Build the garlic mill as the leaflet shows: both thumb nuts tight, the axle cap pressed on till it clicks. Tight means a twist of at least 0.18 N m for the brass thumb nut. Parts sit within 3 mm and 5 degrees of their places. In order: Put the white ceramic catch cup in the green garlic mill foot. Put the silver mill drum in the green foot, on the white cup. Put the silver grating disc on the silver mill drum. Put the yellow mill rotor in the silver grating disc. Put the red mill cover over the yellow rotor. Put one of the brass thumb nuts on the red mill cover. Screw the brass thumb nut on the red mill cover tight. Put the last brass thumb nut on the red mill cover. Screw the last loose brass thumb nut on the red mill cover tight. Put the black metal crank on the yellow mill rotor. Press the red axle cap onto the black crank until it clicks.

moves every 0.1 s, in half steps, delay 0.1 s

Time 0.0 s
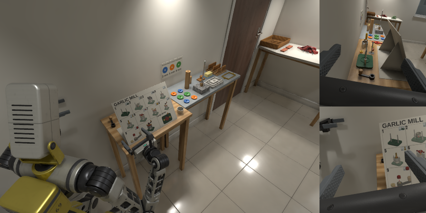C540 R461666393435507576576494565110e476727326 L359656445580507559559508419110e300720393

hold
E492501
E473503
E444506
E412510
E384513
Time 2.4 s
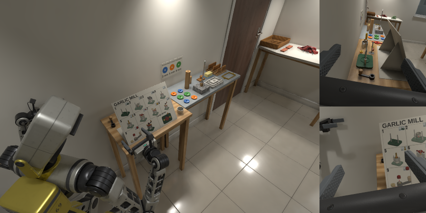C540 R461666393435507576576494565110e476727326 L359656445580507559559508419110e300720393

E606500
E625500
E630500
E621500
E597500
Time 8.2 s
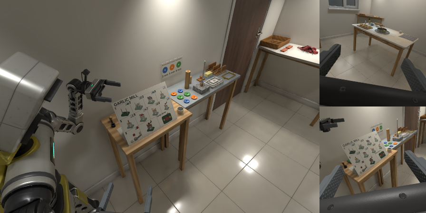C540 R473629304518507598598494482110e431689251 L449618416597507475475508404110e372682429

B495501424
B495500427
R498498500 B496500432
B496500436
B496500441
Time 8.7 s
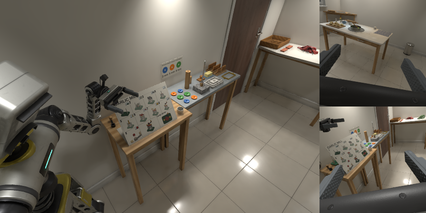C540 R463629280542507591591494458110e411689241 L467618395588507452452508413110e393682427

B497500447
L498500500 B497500454
B497500460
R501500502 B498500466
B499500473
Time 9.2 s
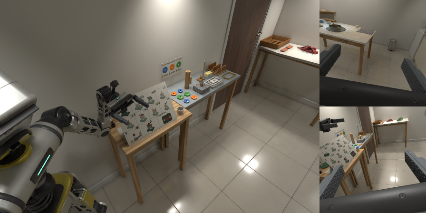C540 R450629264559507581581494442110e389689235 L476618376577507436436508424110e413682421

L501500502 B499500481
B499500489
R501500502
hold
hold
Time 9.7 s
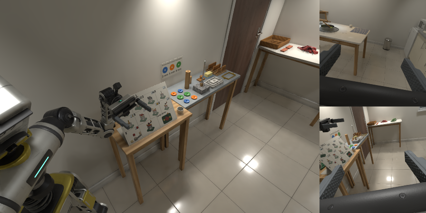C540 R448629262562507578579494439110e385689234 L478618372574507433433508426110e416682419

hold
hold
B502500500
B508500500
B516500500
B524500500
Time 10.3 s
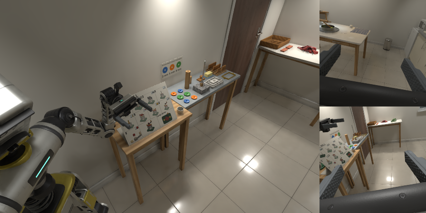C540 R451629262562507578579494439110e389689234 L481618372574507433433508426110e419682419

B532500500
B539500500
B545500500
B551500500
B556500500
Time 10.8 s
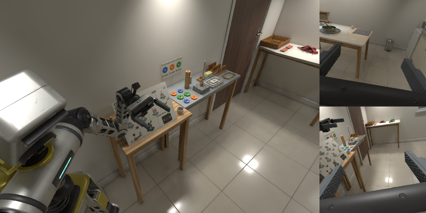C540 R473629260562507578579494439110e411689233 L503618371574507433433508426110e441682418

B560500500
B564500500
B567500500
B569500500
B570500500
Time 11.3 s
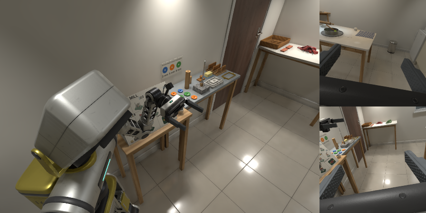C540 R509629258562507578579494439110e447689230 L539618368574507433433508426110e477682415

B570500500
B569500500
B568500500
B565500500
B562500500
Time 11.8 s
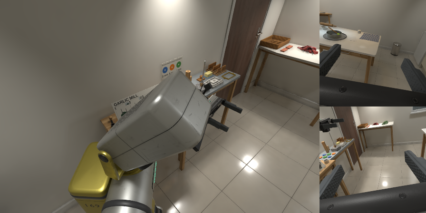C540 R547629255562507578579494439110e485689228 L577618366574507433433508426110e515682413

B557500500
B552500500
B547500500
B541500500
B534500500
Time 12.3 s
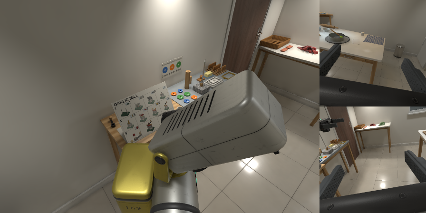C540 R575629253562507578579494439110e512689226 L605618364574507433433508426110e543682411

B526500500
B519500500
B511500500
hold
B500500503
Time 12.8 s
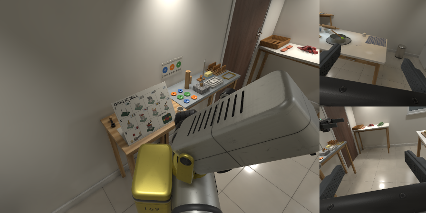C540 R584629253562507578579495439110e521689225 L614618363574507433433508426110e552682410

B501500508
B503500513
B504500518
B504500523
L498500501 B504500527
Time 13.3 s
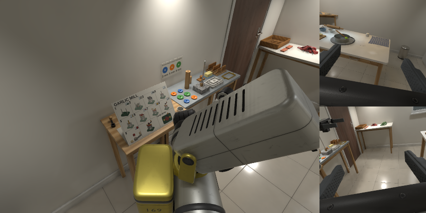C540 R588629257557507582582494443110e528689226 L612618369578507437437508423110e548682413

R501500502 B505500532
B506500536
B507500541
L501500502 B508501545
B509501549
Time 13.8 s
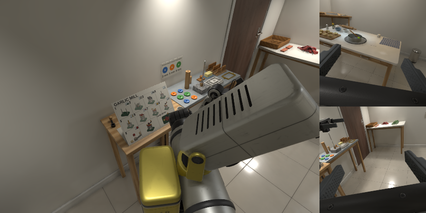C540 R600629269545507589589494456110e544689230 L607618384586507449449508414110e537683417

B509500553
B509500557
B510501560
B511501563
R502500502 L500500502 B511501567
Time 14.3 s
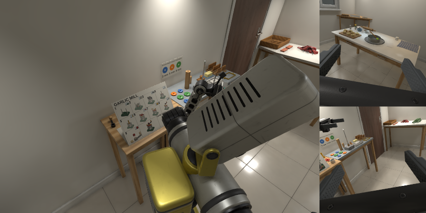C540 R614629291524507597597494477110e568689240 L595618404595507470469508405110e519683421

B511501570
B512500573
B513500575
B513501577
B513501579
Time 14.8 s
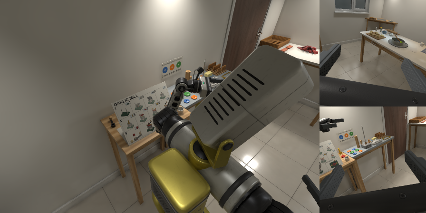C540 R623629318499507600600494502110e589689255 L577618423600507494494508401110e501682421

B513501581
B514501583
R500500500 B514501584
B514501585
B514501585
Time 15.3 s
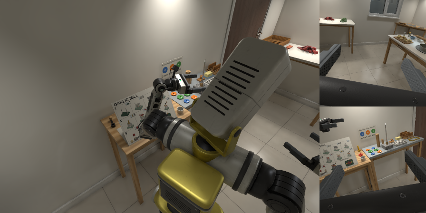C540 R624629358465507593593494536110e616689290 L545618441595507529528508404110e473682412

B514501585
B514501585
B514502585
B515502585
B514501584
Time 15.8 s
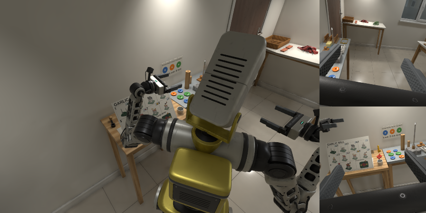C540 R614629391439507579579494561110e625689319 L514618446583507556555508417110e455682399

L500500500 B514501583
B513501582
B513501580
B513501578
B513501576
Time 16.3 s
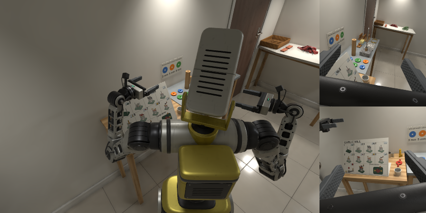C540 R591629423416507553553494585110e625689363 L478618441559507580580508440110e438682375

B512500574
B512500571
B511501568
B511501565
B510501562
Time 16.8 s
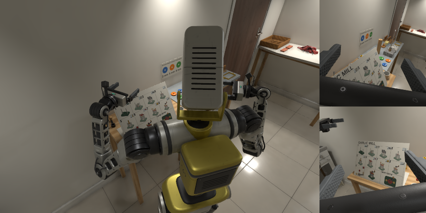C540 R569629440405507531531494595110e618689388 L455618430538507592592508462110e432682358

B510500558
B509500554
B508500550
B508501547
R502500498 L502500500 B507501543
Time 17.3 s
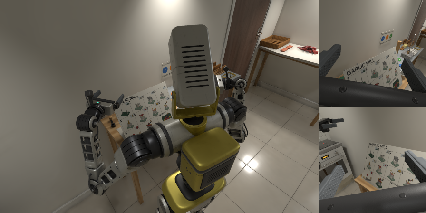C540 R547629450401507511510494599110e605689410 L438618417518507598598508482110e431682340

B506500538
B506500533
B505500529
B504500524
B503500519
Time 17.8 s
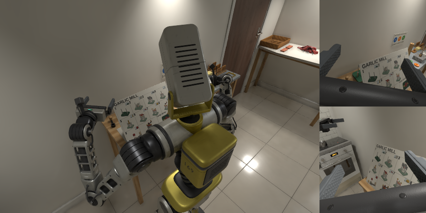C540 R532629454400507497496494600110e593689424 L428618406504507600600508496110e432682328

B502500514
R502500501 L499500502 B502500510
L499500502 B501500505
hold
hold
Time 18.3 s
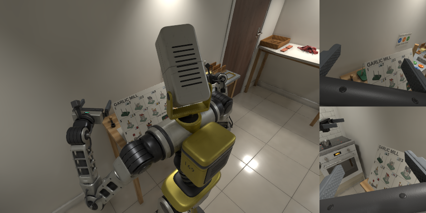C540 R528629455400507494493494600110e590689426 L426618403500507600600508499110e432682325

hold
hold
hold
R498498499500498500500
R494498498502496501500
R490496499503492499500e515490513
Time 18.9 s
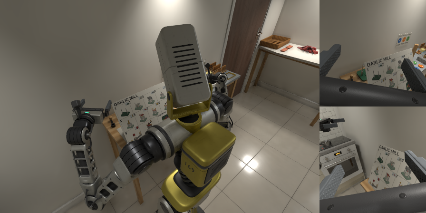C540 R528629454401507493492494600110e590689427 L426618403500507600600508499110e432682325

R484494499503486499500e527480521
R478492497503482499500e527474526
R473494497503480497500e530470531
R469496498503480497500e535462535
R466502501499480496500e539456536
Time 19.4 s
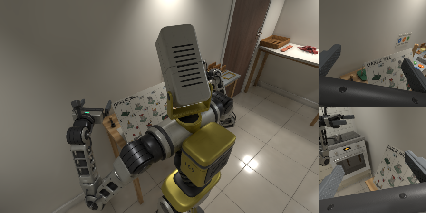C540 R521627454403510476475492596110e598681435 L426618403500507600600508499110e432682325

R463508504496480492500e540448539
R460516512495482490500e542438539
R462528519494488487500e542432537
R465540528490494486500e542426533
R470552541489500484500e541418530
